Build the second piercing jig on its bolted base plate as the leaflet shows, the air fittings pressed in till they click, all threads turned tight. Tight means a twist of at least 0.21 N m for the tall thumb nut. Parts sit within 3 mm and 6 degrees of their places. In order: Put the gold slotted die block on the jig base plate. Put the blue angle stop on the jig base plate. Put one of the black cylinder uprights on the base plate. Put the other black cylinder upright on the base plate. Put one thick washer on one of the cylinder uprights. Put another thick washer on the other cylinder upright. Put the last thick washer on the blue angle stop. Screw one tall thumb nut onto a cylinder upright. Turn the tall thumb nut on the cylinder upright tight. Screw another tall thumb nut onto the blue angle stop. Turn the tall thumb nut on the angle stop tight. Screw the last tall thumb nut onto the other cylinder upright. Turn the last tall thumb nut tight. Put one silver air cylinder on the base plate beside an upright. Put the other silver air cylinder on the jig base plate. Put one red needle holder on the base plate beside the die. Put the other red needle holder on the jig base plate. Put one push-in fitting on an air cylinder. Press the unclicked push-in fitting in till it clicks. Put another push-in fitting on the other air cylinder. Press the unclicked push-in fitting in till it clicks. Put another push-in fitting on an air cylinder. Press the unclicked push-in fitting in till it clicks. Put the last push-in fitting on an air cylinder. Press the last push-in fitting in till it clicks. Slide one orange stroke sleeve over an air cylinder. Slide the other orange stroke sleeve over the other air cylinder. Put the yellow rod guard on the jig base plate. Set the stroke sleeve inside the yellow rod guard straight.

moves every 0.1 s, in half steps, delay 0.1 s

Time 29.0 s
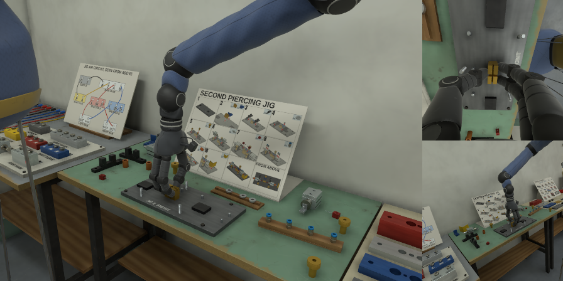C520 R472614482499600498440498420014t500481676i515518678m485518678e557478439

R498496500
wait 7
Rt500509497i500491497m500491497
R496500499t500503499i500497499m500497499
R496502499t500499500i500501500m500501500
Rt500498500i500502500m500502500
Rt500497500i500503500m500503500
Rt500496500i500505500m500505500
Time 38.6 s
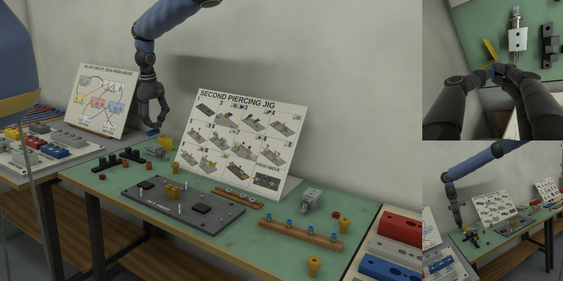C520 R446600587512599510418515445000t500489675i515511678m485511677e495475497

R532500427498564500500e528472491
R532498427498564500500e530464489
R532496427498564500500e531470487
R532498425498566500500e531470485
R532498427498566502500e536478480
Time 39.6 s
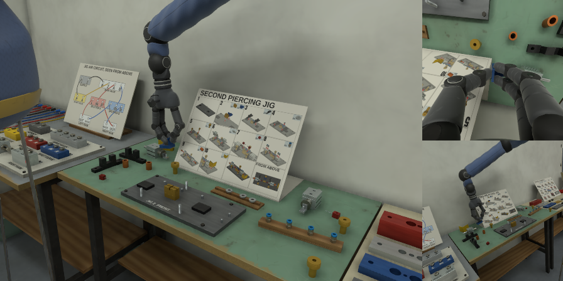C520 R465600547512599493421514559000t500489675i515511678m485511677e520464484

R532500425498562500500e548494460
R532496429500562500500e559510446
R532498427500564502500e562520438
R532498427500564502500e561516436
R532502427498562500500e560522430
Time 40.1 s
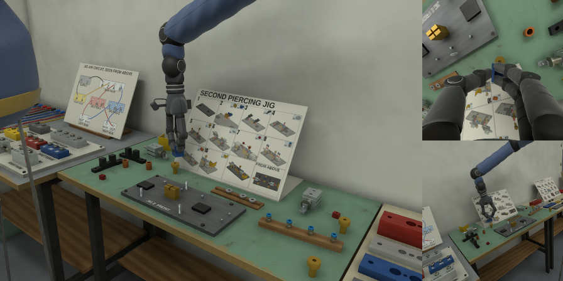C520 R474600526505599488470513594000t500489675i515511678m485511677e536464469

R529518430498558500500e554532431
R525542442500552502500e542540439
R516560458500536502500e524542460
R508558479500518500500
R501540494
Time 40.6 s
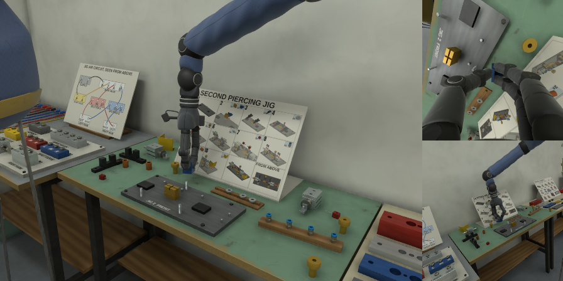C520 R482609510497599486519514597000t500489675i515511678m485511677e549472453

R498516498
Ri500485493
hold
hold
R498498500
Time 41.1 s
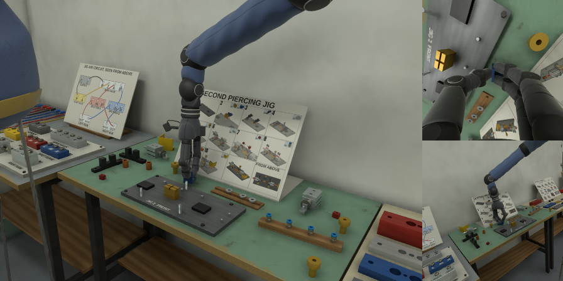C520 R482615509497599486521514597000t500489675i515511678m485511677e549476452

R496502499
R496504499
R498506500
R498506500
R498506498
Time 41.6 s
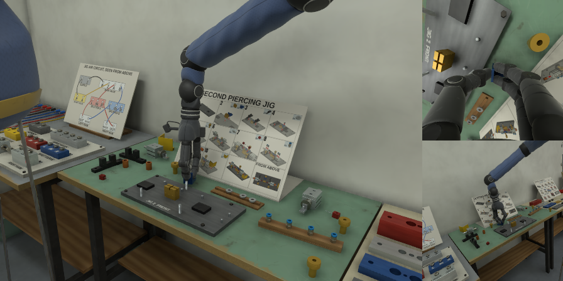C520 R482616509497599487521514597000t500489676i515511677m485511677e548477453

R498506498
R498508498
R498496500
hold
hold
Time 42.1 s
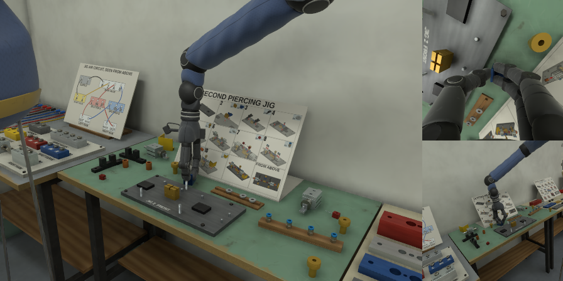C520 R482617509497599487521513597000t500488676i515510677m485510677e548477453

hold
hold
hold
Rt500511495i500491496m500491497
Rt500503499i500498499m500498499
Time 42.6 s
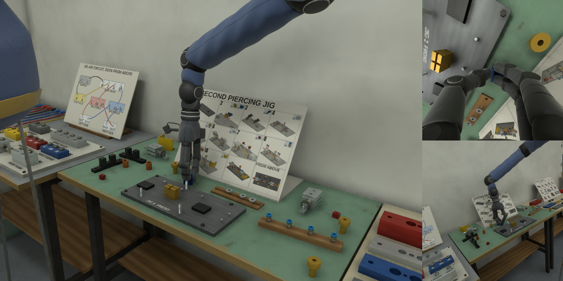C520 R482617509497599487521514597000t500488676i515510677m485510677e548477453

Rt500499500i500501500m500501500
Rt500498500i500502500m500502500
Rt500497500i500503500m500503500
Rt500495500i500505500m500505500
Rt500486500i500514500m500514500
Rt500484500i500516500m500516500
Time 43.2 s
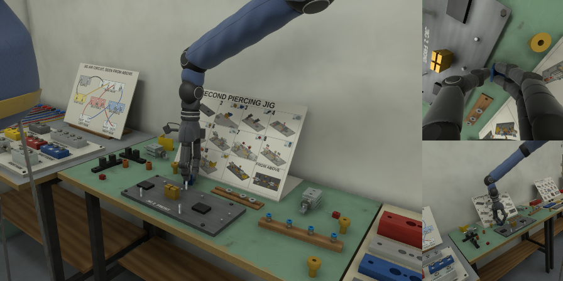C520 R482617509497599486521514597008t500484676i515514677m485514677e548477453

Ri500513501
hold
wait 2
Ri500502500
hold
R498492498i500502500
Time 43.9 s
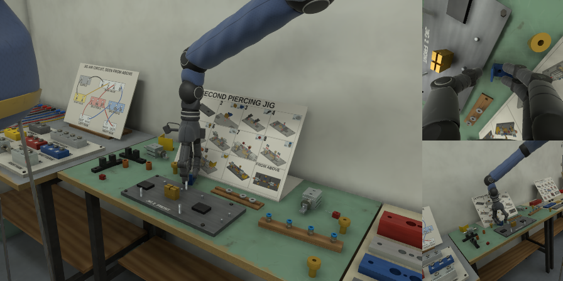C520 R482617509497599486521514597040t500468676i515530678m485530678e548477453

R498472498
R498456500500494500500
R498462502502476500500
R497474504502458498500i500499500
R497484504502448498500e493478515
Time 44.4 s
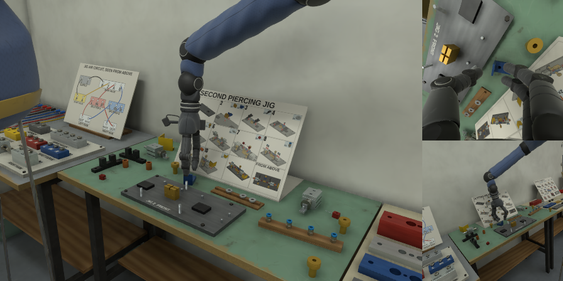C520 R482610509499599488509513599040t500468676i515532678m485530678e549473452

R499490506504444501500e493480513
R499492506506442501500e497484507
R499494504506442503500e499484504
R499494506504442503500
R499496504504442503500
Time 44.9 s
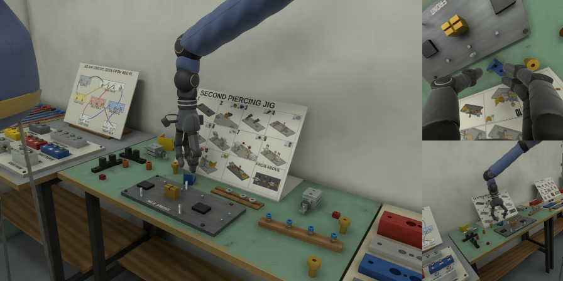C520 R483608511504600493455508589040t500468676i515531678m485530678e548468455

R499496506506442503500
R501498504503444505500e505488495
R501500504503444505500
R499500506503444505500
R499502504503448505500
